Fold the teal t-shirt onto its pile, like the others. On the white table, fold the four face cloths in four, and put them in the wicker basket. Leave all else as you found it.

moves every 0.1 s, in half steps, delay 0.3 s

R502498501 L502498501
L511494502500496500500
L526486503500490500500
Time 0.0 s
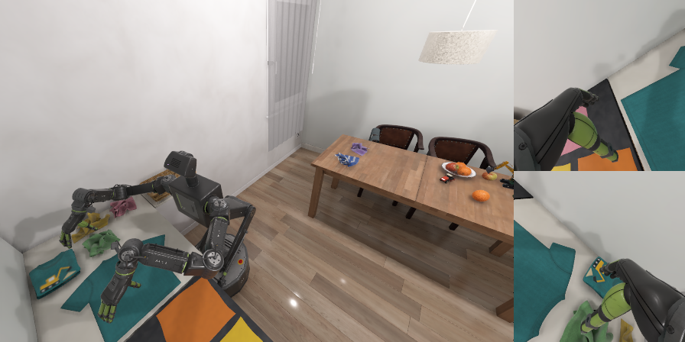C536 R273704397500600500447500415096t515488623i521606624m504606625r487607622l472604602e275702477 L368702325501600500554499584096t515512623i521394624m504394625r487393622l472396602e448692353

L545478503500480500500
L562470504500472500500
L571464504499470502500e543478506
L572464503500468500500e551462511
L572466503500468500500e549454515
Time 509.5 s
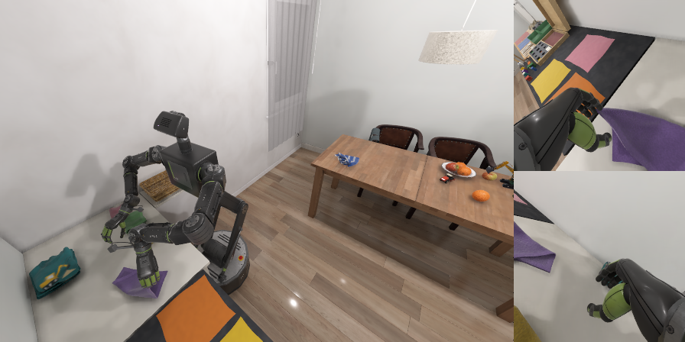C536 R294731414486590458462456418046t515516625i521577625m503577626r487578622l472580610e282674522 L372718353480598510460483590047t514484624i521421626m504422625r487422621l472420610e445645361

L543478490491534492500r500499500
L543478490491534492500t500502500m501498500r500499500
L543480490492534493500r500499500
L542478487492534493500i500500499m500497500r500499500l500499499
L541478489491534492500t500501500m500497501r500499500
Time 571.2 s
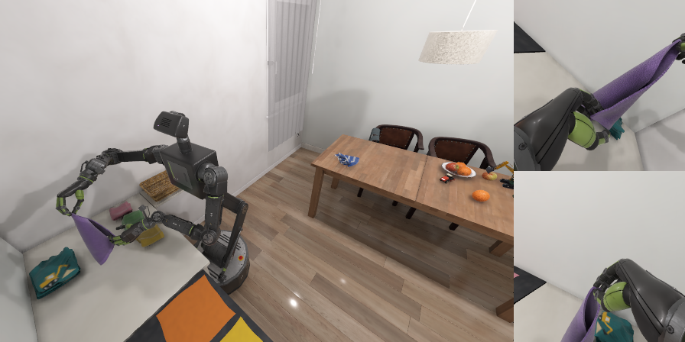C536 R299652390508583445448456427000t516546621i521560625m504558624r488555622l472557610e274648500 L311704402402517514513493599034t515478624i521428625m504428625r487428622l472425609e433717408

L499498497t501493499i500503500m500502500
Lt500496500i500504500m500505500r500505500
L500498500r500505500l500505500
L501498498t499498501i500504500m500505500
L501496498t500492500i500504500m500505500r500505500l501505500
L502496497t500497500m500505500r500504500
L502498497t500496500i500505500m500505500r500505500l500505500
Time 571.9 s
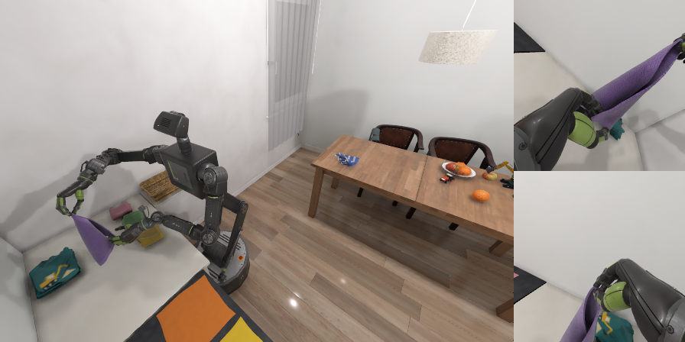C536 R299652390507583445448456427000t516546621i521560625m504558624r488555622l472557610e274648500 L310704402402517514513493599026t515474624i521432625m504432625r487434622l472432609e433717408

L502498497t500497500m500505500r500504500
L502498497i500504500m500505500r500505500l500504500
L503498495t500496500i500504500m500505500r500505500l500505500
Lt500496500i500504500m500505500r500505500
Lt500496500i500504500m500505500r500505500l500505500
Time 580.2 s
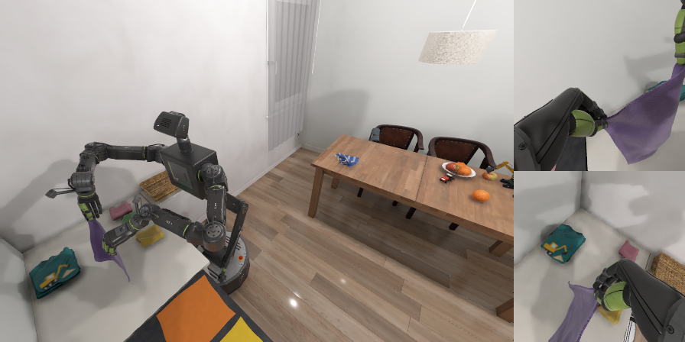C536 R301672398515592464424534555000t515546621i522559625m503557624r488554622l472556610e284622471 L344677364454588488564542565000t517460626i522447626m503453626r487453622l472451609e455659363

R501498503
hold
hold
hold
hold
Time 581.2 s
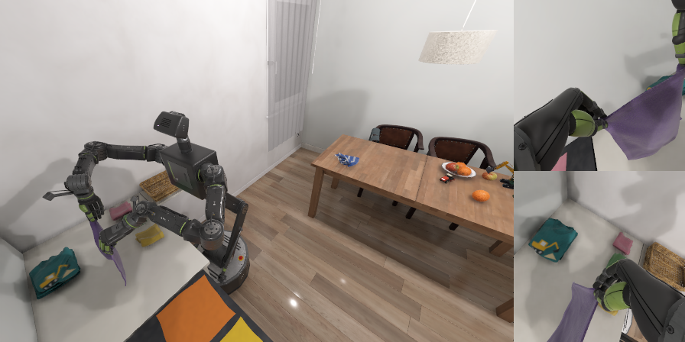C536 R301674399516592464431537563000t515546621i522559625m503557624r488554622l472556610e285621470 L344674363459590484568542560000t517460626i522447626m503453626r487453622l472451609e454656362

hold
hold
hold
hold
hold
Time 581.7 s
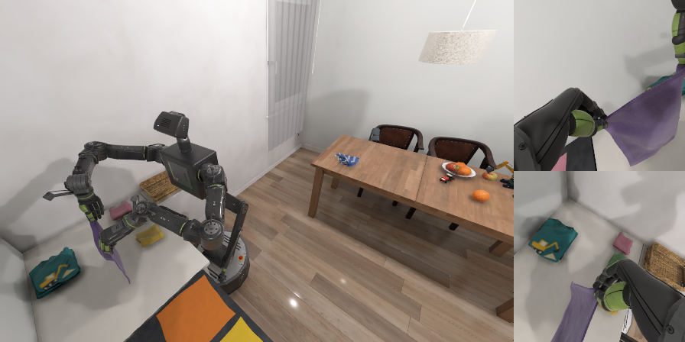C536 R301674399516592464431537563000t515546621i522559625m503557624r488554622l472556610e285621470 L344674363459590484568542560000t517460626i522447626m503453626r487453622l472451609e454656362

hold
hold
hold
hold
hold
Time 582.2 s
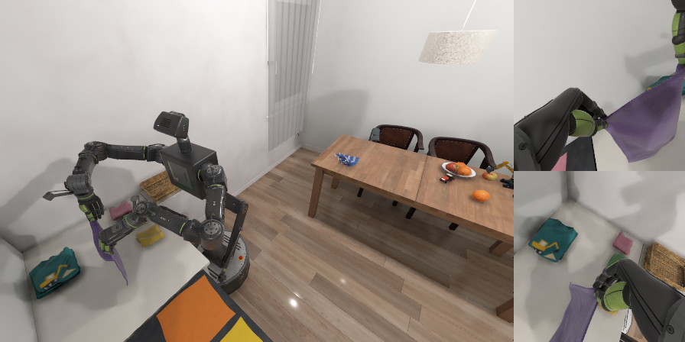C536 R301674399516592464431537563000t515546621i522559625m503557624r488554622l472556610e285621470 L344674363459590484568542561000t517460626i522447626m503453626r487453622l472451609e454656362

hold
hold
hold
hold
hold
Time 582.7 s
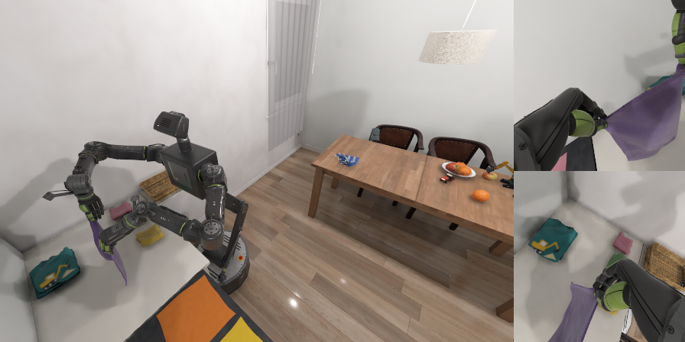C536 R301674399516592464431537563000t515546621i522559625m503557624r488554622l472556610e285621470 L344674363459590484568542561000t517460626i522447626m503453626r487453622l472451609e454656362

hold
hold
hold
hold
hold
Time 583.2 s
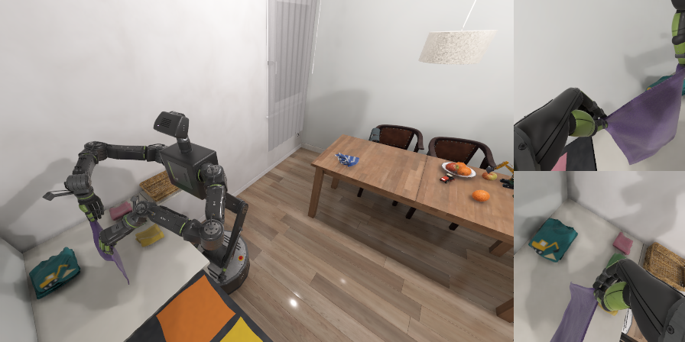C536 R301674399516592464431537563000t515546621i522559625m503557624r488554622l472556610e285621470 L344674363459590484568542561000t517460626i522447626m503453626r487453622l472451609e454656362

hold
hold
hold
hold
hold
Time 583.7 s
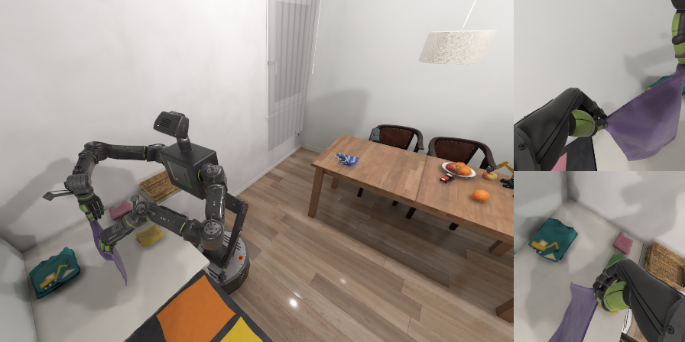C536 R301674399516592464431537563000t515546621i522559625m503557624r488554622l472556610e285621470 L344674363459590484568542561000t517460626i522447626m503453626r487453622l472451609e454656362

hold
hold
hold
hold
hold
hold
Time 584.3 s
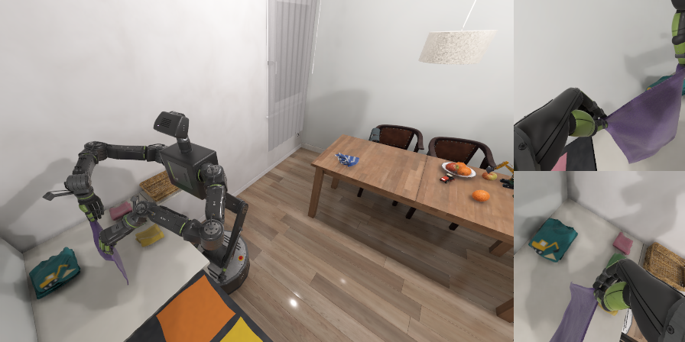C536 R301674399516592464431537563000t515546621i522559625m503557624r488554622l472556610e285621470 L344674363459590484568542561000t517460626i522447626m503453626r487453622l472451609e454656362

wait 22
R507508508 L505506507
R513518514 L509518512
R517530522 L515532518
R520538525 L517540522
R518542524 L515544518
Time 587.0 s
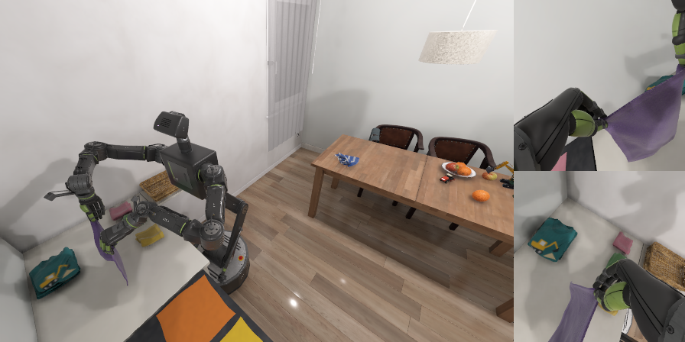C536 R302676400516592464431536563000t515546621i522559625m503557624r488554622l472556610e284621471 L345676364459590484568542561000t517460626i522447626m503453626r487453622l472451609e454656362

R513540517 L507542508
R496538495 L493538492
R479534476 L479536476
R471532467 L474534469
R469530466 L474534469e484510500
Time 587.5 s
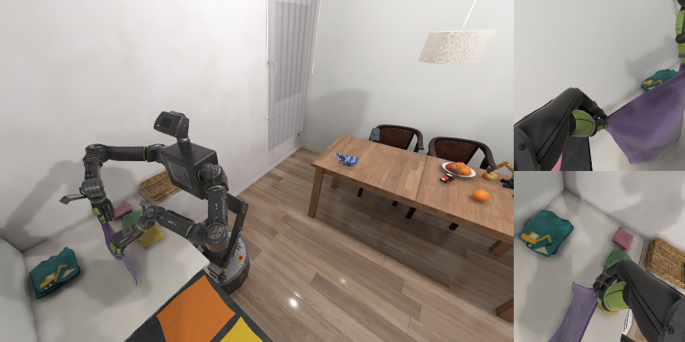C536 R306686405516592464431537563000t515546621i522559625m503557624r488554622l472556610e282625472 L347687367459590484568542561000t517460626i522447626m503453626r487453622l472451609e457663364

R471530467 L475532472
R471532470e508512479 L475530472
R473534471e510512476 L475534472
R473534471e509518477 L476534470
R476536470e510524476 L476536470
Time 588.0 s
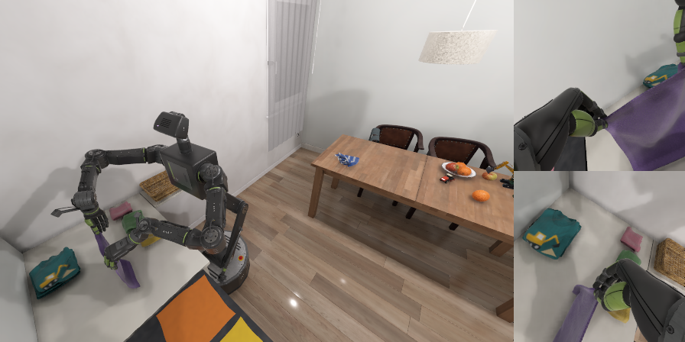C536 R298696395517592465432537563000t515546621i522559625m503557624r488554622l472556610e283631467 L340696358459590484568542561000t517460626i522447626m503453626r487453622l472451609e453667364

R474536469 L476534470
R473536471 L478534471
R475536472 L477534473
R475538472 L477536473
R474538473 L478536474
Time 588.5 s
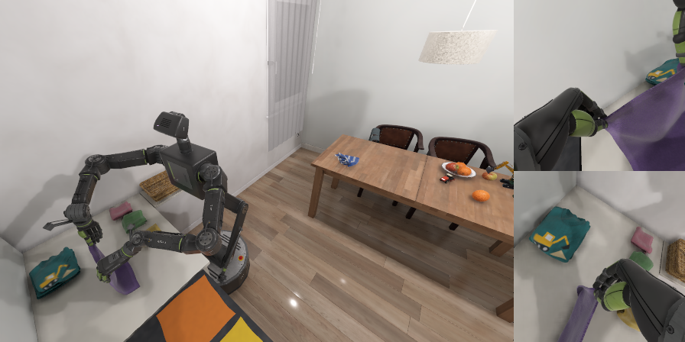C536 R291706386517592464432537563000t515546621i522559625m503557624r488554622l472556610e286636461 L333706350459590484568542561000t517460626i522447626m503453626r487453622l472451609e448671365

R476538474 L478538474
R478536474 L478536474
R481530477 L483528478e474506506
R486520485 L488518484
R494508494 L495506493
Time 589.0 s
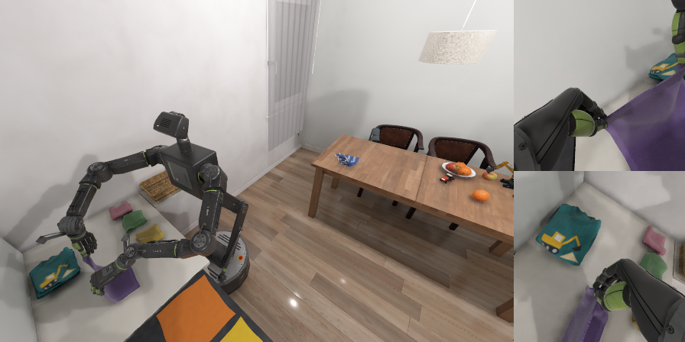C536 R284717378517592464432537563000t515546621i522559625m503557624r488554622l472556610e289643454 L327717342459590484568541561000t517460626i522447626m503453626r487453622l472451609e441676367

L500500500
hold
hold
L502498501
hold
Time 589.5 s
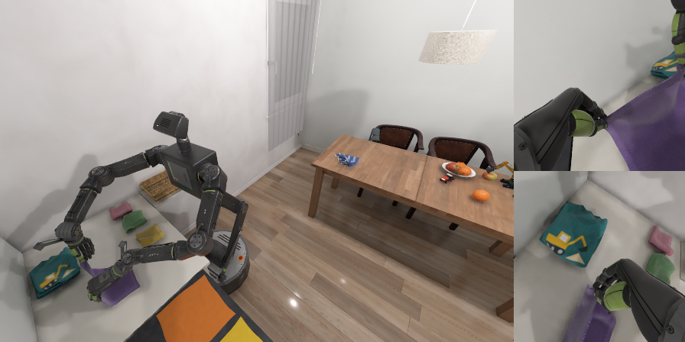C536 R281721375517592464432537563000t515546621i522559625m503557624r488554622l472556610e292647450 L324721339459590484568542561000t517460626i522447626m503453626r487453622l472451609e437677368

R501498503
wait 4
R507488508 L507488508
R513476517 L513478517
R522462526 L521464524
R528454532 L527456529
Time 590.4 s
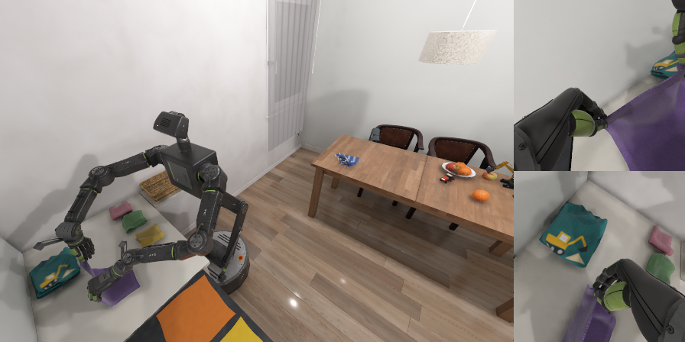C536 R281721375517592464432537563000t515546621i522559625m503557624r488554622l472556610e292647450 L324721339459590484568542561000t517460626i522447626m503453626r487453622l472451609e437677368

R529450533e485466526 L528452532
R528450535 L527454534
R528452535 L527454534e523476492
R529452533 L527454534e523474492
R530454536 L529456533
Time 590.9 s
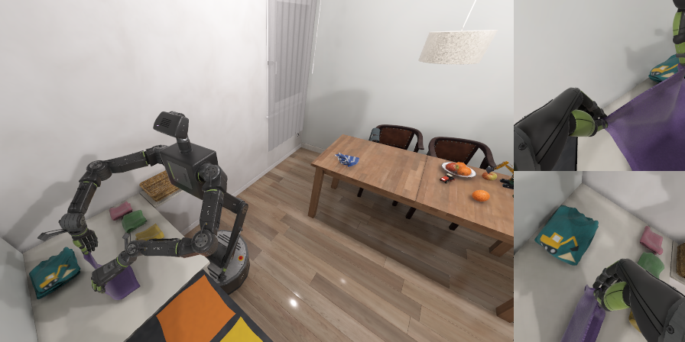C536 R286712381516592464431537563000t515546621i522559625m503557624r488554622l472556610e288641457 L329712345459590484567542561000t517460626i522447626m503453626r487453622l472451609e444674366

R532458540 L530460536
R534456541 L530458536
R534460541 L531462539
R535460539 L532462540
R534462541 L532462540
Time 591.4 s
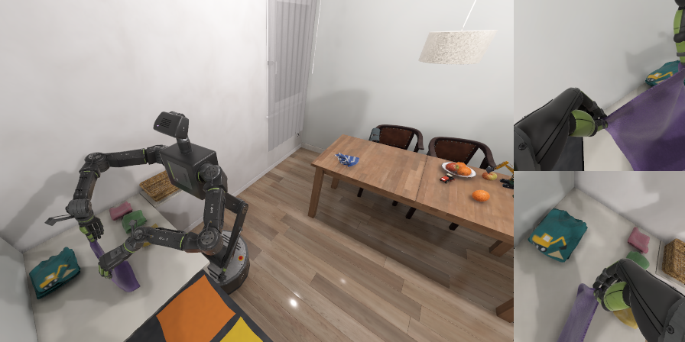C536 R294699391516592464431537563000t515546621i522559625m503557624r488554622l472556610e284633464 L337700354459590484568542561000t517460626i522447626m503453626r487453622l472451609e450669365

R538470543e495480520 L532464540e517480498
R537478544e496480519 L531470539e517482498
R529488533e502472513 L526482531e512490500
R526496522501498498500e516446505 L519494523
R525500517e543396497 L514498520
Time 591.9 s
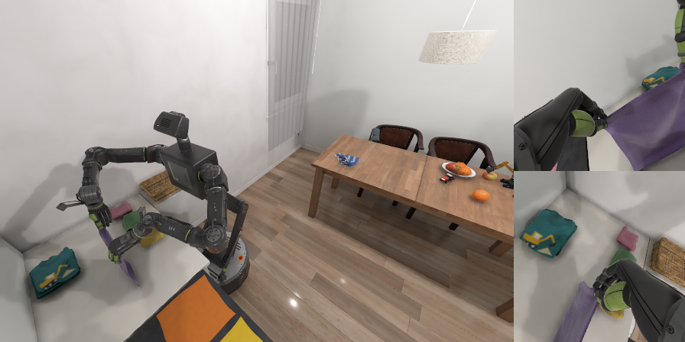C536 R303690402516592464431537563000t515546621i522559625m503557624r488554622l472556610e282628471 L345691364459590484568542561000t517460626i522447626m503453626r487453622l472451609e456665364

R517496519500500500500e557380501 L514498520
R510494522e546416504 L517498519
R514496524e537442503 L519498523
R518498524e542444499 L518498524
R512498519e536458498 L513500517
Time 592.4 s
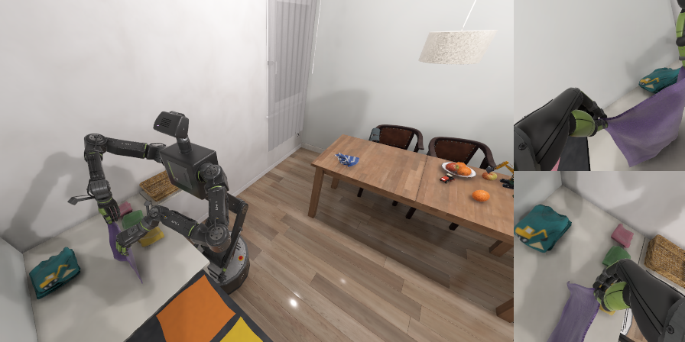C536 R310689408517592464431537563000t515546621i522559625m503557624r488554622l472556610e290608472 L350689370459590484568542561000t517460626i522447626m503453626r487453622l472451609e459664365

L507498508
L501498503
hold
hold
hold
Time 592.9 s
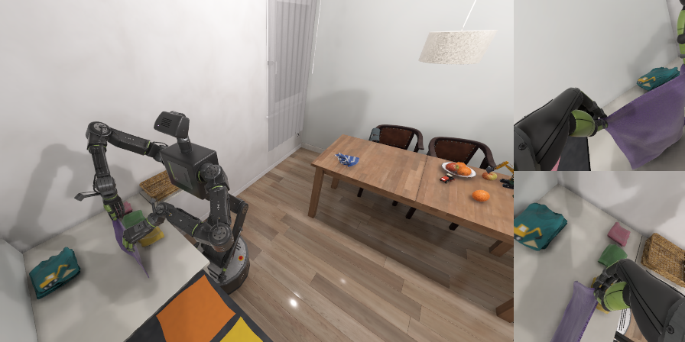C536 R313689413516592464431537563000t515546621i522559625m503557624r488554622l472556610e298596473 L354689375459590484568542561000t517460626i522447626m503453626r487453622l472451609e461665365

hold
hold
hold
hold
hold
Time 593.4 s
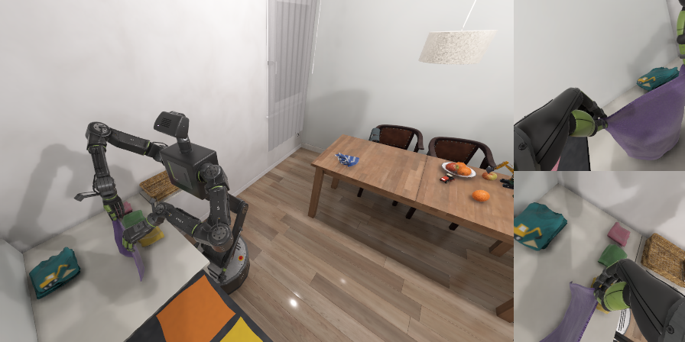C536 R313689413517592464431537563000t515546621i522559625m503557624r488554622l472556610e298596473 L354689375459590484568542561000t517460626i522447626m503453626r487453622l472451609e461665365

hold
hold
hold
hold
hold
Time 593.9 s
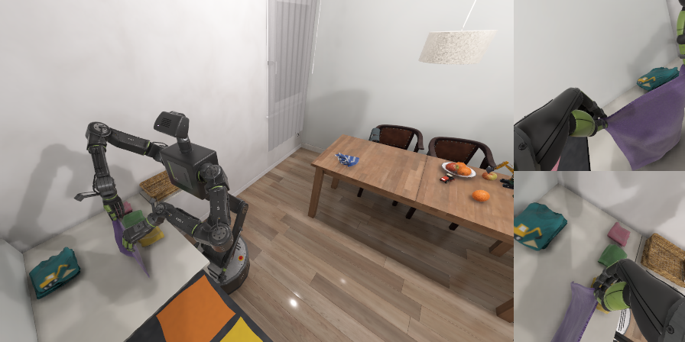C536 R313689413517592464431537563000t515546621i522559625m503557624r488554622l472556610e298596473 L354689375459590484568542561000t517460626i522447626m503453626r487453622l472451609e461665365

hold
hold
hold
hold
hold
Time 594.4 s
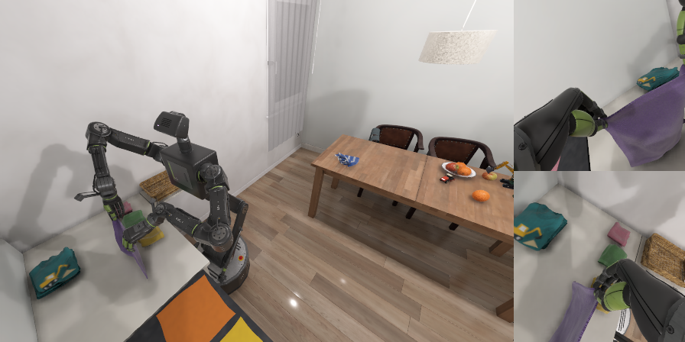C536 R313689413517592464431537563000t515546621i522559625m503557624r488554622l472556610e298596473 L354689375459590484568542561000t517460626i522447626m503453626r487453622l472451609e461665365

hold
hold
hold
hold
hold
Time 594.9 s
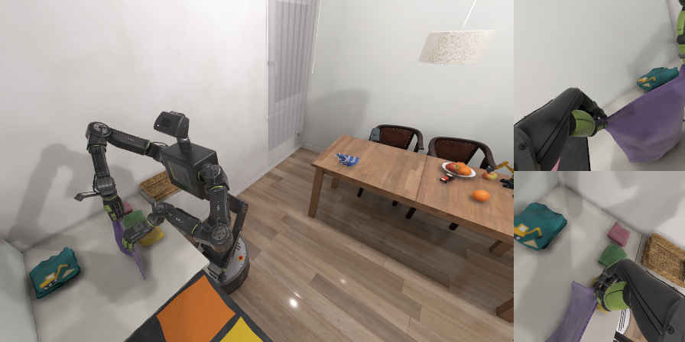C536 R313689413517592464431537563000t515546621i522559625m503557624r488554622l472556610e298596473 L354689375459590484568542561000t517460626i522447626m503453626r487453622l472451609e461665365

hold
hold
R498504496 L497504498
R493510492 L493510492
R486518485 L489518487
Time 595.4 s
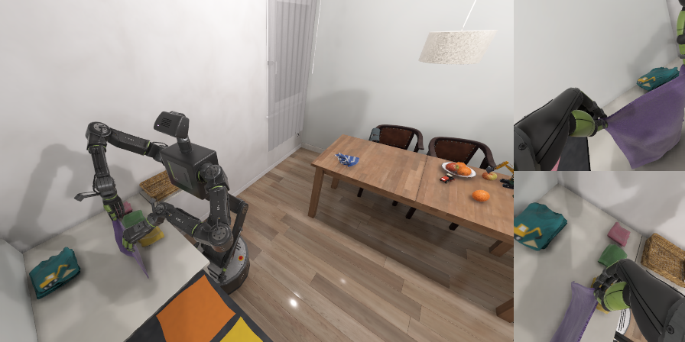C536 R313689413517592464431537563000t515546621i522559625m503557624r488554622l472556610e298596473 L354689375459590484568542561000t517460626i522447626m503453626r487453622l472451609e461665365

R482522480e486528480 L484520484
R479524476e478540482 L482522480
R477520475e477544484 L481518477
R476516474e478544487 L481514477
R476512474e485536487 L479510476
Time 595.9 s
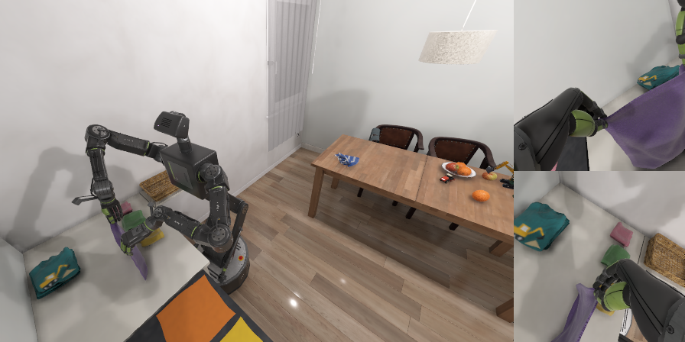C536 R310693409517592465431537563000t515546621i522559625m503557624r488554622l472556610e297600470 L351692372459590484568542561000t517460626i522447626m503453626r487453622l472451609e460666365

R476512474e487534486 L479512476
R475510472e487536486 L478512474
R475510472e491532483 L478510474
R475512472 L477510475
R477512473 L479510476
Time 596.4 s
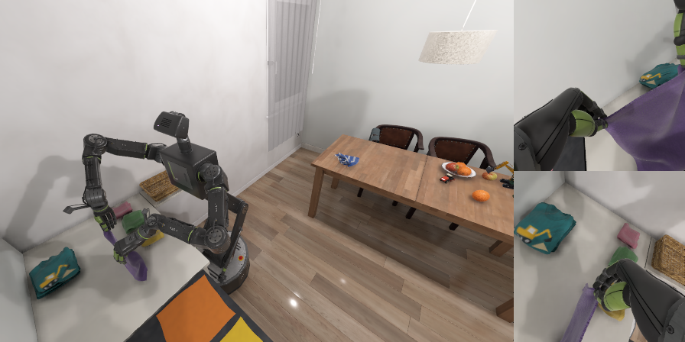C536 R304697402517592465431537563000t515546621i522559625m503557624r488554622l472556610e292610467 L346697365459590484568542561000t517460626i522447626m503453626r487453622l472451609e457668365

R478512474 L482512476
R483508478 L485508482
R487504486 L489506487
R494502494 L494502494
hold
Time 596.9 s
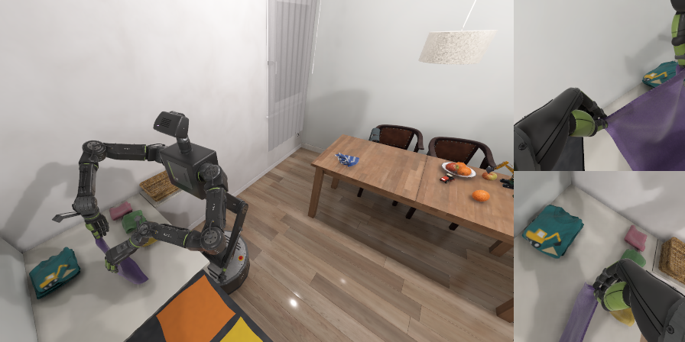C536 R297701394517592465431537563000t515546621i522559625m503557624r488554622l472556610e291617462 L339701357459590484568542561000t517460626i522447626m503453626r487453622l472451609e453669365

hold
hold
hold
hold
hold
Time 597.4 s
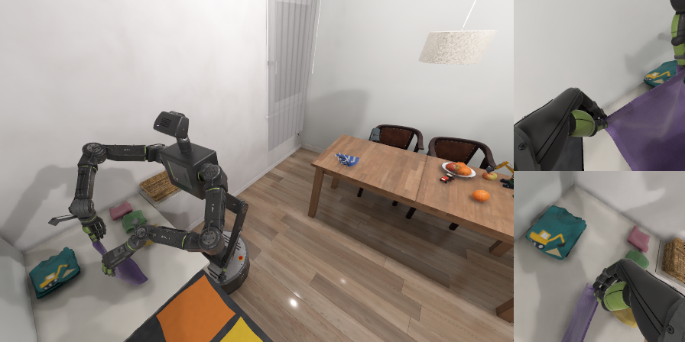C536 R295702391517592464431537563000t515546621i522559625m503557624r488554622l472556610e291618461 L338702355459590484568542561000t517460626i522447626m503453626r487453622l472451609e451670365

hold
hold
R495502497 L498502496
R492510491e499520490 L492510491
R484518484e495538485 L484518484
R480524479 L481524477
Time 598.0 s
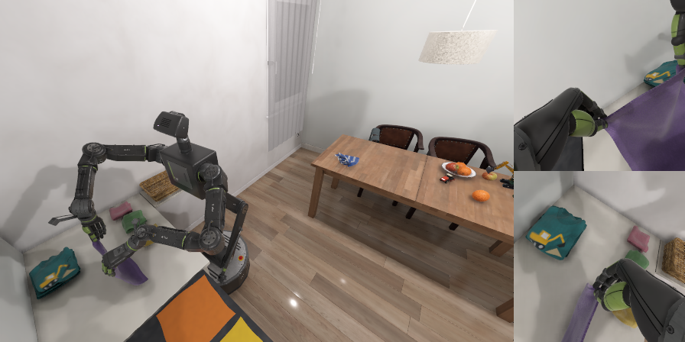C536 R295702391517592464431537563000t515546621i522559625m503557624r488554622l472556610e291618461 L338702355459590484568542561000t517460626i522447626m503453626r487453622l472451609e451670365

R479526476 L480526475
R481526477 L481526477e478506501
R481526477499502502500 L481524477e478504501
R480526479 L481524477e477508503
R480528479 L483528478e476512505
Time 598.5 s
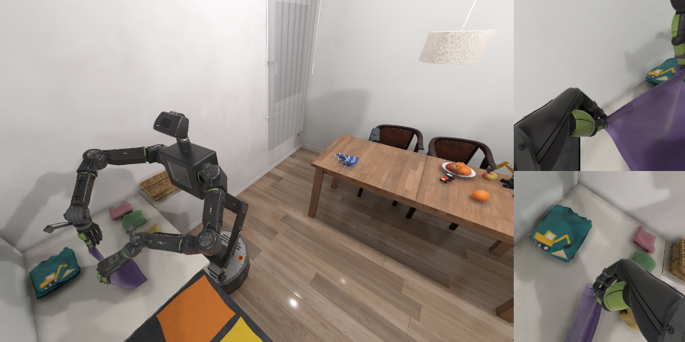C536 R290708386517592465431537563000t515546621i522559625m503557624r488554622l472556610e291625457 L333708350459590484568542561000t517460626i522447626m503453626r487453622l472451609e448672366

R480528479 L483530478
R483528478 L481528477
R483526481 L483526478
R486522485 L487522483
R490514490 L492516491
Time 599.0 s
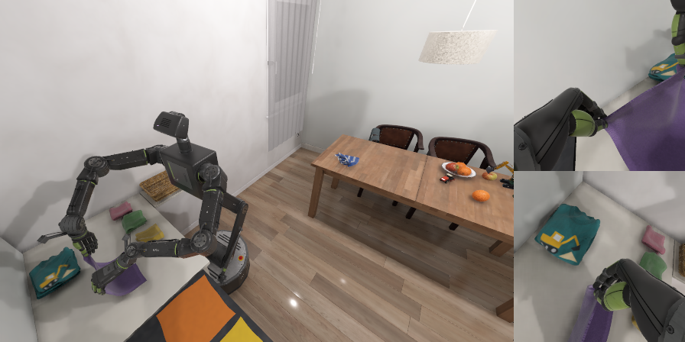C536 R284716379516592464432537563000t515546621i522559625m503557624r488554622l472556610e293633451 L327716343459590484568542561000t517460626i522447626m503453626r487453622l472451609e442674367

R496506495 L496506495
hold
hold
hold
hold
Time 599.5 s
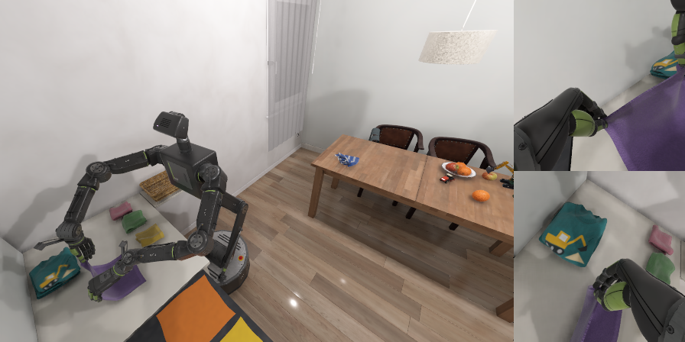C536 R281721375516592464432537563000t515546621i522559625m503557624r488554622l472556610e295639448 L324721339459590484568542561000t517460626i522447626m503453626r487453622l472451609e438677368

hold
R507500508 L508500507499500502500
R512504516 L513504514
R516508523e487508515 L519510523498500503500
R521510528e484512516 L522512529496500502500
R523512532e486504517 L526514531496500502500
R524512530 L524512530498500503500
